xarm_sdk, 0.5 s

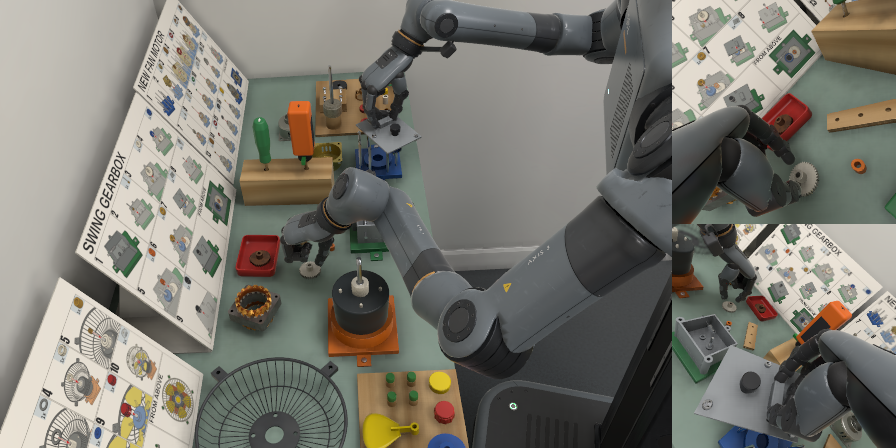R 504 -272 164, -3 4 -100, 80 60 0, 11, tips 17 28 124, 26 69 125, 6 42 119, -14 43 57. L 586 27 44, 0 0 -100, -100 -1 0, 9, tips 16 -29 124, 25 -64 125, 6 -44 75, -13 -41 66. Base. Camera 275 794 933, 22 -68 -70, -96 -26 -6
right.set_servo_cartesian([504.4, -272.2, 163.7, -180.0, -3.0, 127.0])
right.set_gripper_position(99)
right.move_thumb(16.9, 28.0, 123.5)
right.move_index(25.6, 69.4, 124.9)
right.move_middle(5.6, 42.0, 118.5)
right.move_ring(-13.6, 42.8, 56.5)
left.set_servo_cartesian([585.7, 26.7, 44.1, -179.7, -0.2, -89.5])
left.set_gripper_position(78)
left.move_thumb(16.5, -28.5, 123.6)
left.move_index(25.0, -64.0, 125.2)
left.move_middle(5.6, -43.6, 74.7)
left.move_ring(-13.2, -40.7, 66.4)
base.move(0.0, 0.0, 0.0)

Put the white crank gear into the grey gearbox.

right.set_servo_cartesian([504.0, -271.8, 164.3, -180.0, -3.0, 127.0])
right.set_gripper_position(0)
right.move_thumb(21.5, 50.8, 116.5)
right.move_index(23.5, 47.2, 117.8)
right.move_middle(5.6, 41.9, 118.5)
right.move_ring(-13.5, 42.9, 56.4)
left.set_servo_cartesian([588.1, 26.0, 31.7, -179.7, -0.3, -89.5])
left.set_gripper_position(81)
left.move_thumb(16.6, -28.2, 123.6)
left.move_index(24.6, -63.6, 125.2)
left.move_middle(5.6, -43.7, 74.2)
left.move_ring(-13.2, -40.7, 66.5)
base.move(-0.1, 0.0, 0.0)
